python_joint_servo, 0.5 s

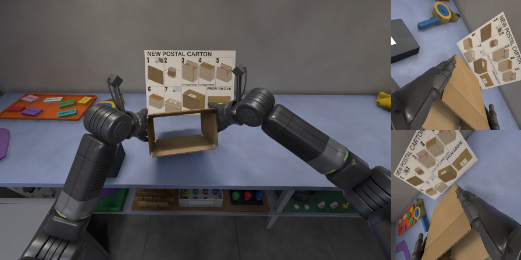R joints 66 31 -56 97 56 -60 127, 594 -12 994, 20 92 -32, 69 -37 -62, 30, tips 55 104 74, 27 144 96, 4 153 101, -18 145 97, -40 122 86. L joints 42 13 -21 110 25 -88 121, 582 70 993, 48 -82 -33, -55 -57 61, 30, tips 55 -104 74, 27 -144 96, 5 -154 102, -18 -145 97, -40 -123 84. Torso joints 262. Base. Head -2 37. Camera 113 -3 1360, 75 -2 -66, -3 -100 0
right.servo_j([1.156, 0.544, -0.981, 1.695, 0.975, -1.053, 2.216])
right.gripper.move(0.030)
right.move_thumb(0.055, 0.104, 0.074)
right.move_index(0.027, 0.144, 0.096)
right.move_middle(0.004, 0.153, 0.101)
right.move_ring(-0.018, 0.145, 0.097)
right.move_little(-0.040, 0.122, 0.086)
left.servo_j([0.730, 0.226, -0.370, 1.914, 0.428, -1.530, 2.118])
left.gripper.move(0.030)
left.move_thumb(0.055, -0.104, 0.074)
left.move_index(0.027, -0.144, 0.096)
left.move_middle(0.005, -0.154, 0.102)
left.move_ring(-0.018, -0.145, 0.097)
left.move_little(-0.040, -0.123, 0.084)
torso.move(0.262)
base.move(0.000, 0.000, 0.000)
head.move(-0.031, 0.653)

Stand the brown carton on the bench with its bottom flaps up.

right.servo_j([1.404, 0.378, -0.974, 1.299, 1.387, -1.482, 2.145])
right.gripper.move(0.028)
right.move_index(0.027, 0.141, 0.099)
right.move_middle(0.004, 0.152, 0.103)
right.move_ring(-0.018, 0.146, 0.095)
left.servo_j([1.077, 0.246, -0.429, 1.583, 0.848, -1.853, 2.344])
left.move_thumb(0.056, -0.103, 0.074)
left.move_middle(0.004, -0.153, 0.103)
left.move_ring(-0.017, -0.144, 0.098)
left.move_little(-0.040, -0.123, 0.085)
